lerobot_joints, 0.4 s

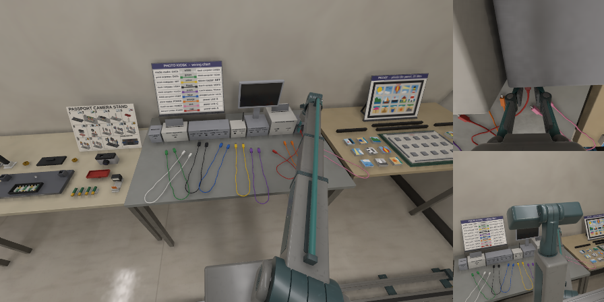R joints 27 88 197 264 1 -86 -27, 880 -414 904, 3 0 -100, 0 -100 0, 21. Torso joints 669. Base. Camera 34 162 1659, 68 -7 -73, -10 -100 0
{"j1.pos": 26.7, "j2.pos": 88.3, "j3.pos": 197.0, "j4.pos": 264.4, "j5.pos": 0.7, "j6.pos": -86.5, "j7.pos": -26.7, "grip.pos": 22, "t1.pos": 669.1, "forward.pos": 0.0, "left.pos": 0.0, "turn_left.pos": 0.0}

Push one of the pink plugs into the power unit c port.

{"j1.pos": 27.6, "j2.pos": 89.9, "j3.pos": 190.0, "j4.pos": 256.9, "j5.pos": 0.9, "j6.pos": -88.2, "j7.pos": -32.2, "grip.pos": 27, "t1.pos": 669.0, "forward.pos": 0.0, "left.pos": -0.2, "turn_left.pos": 0.0}
